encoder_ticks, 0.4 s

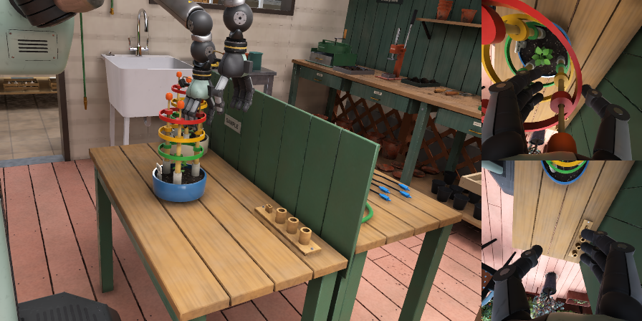R joints 119 35 -121 107 -71 19 136, 517 -198 1083, 0 0 -100, 93 38 0, 62, tips 0 -41 145, 23 39 147, 0 39 147, -23 39 147. L joints 101 8 -116 89 -65 10 10, 523 9 970, 1 0 -100, 95 32 1, 61, tips 0 40 145, 23 -39 147, 0 -38 147, -23 -39 147. Torso joints 822. Base. Camera -14 -1138 1363, 49 79 -38, 87 -49 10
3401,2445,675,3262,1245,2259,3599,62,0,-41,145,23,39,147,0,39,147,-23,39,147,3193,2135,728,3061,1307,2167,2161,61,0,40,145,23,-39,147,0,-38,147,-23,-39,147,822,0,0,2048

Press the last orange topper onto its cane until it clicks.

3405,2449,677,3271,1243,2258,3604,62,0,-41,145,23,39,147,0,39,147,-23,39,147,3245,2154,766,3099,1261,2206,2174,59,0,38,145,23,-37,147,0,-36,147,-23,-37,147,822,0,0,2048
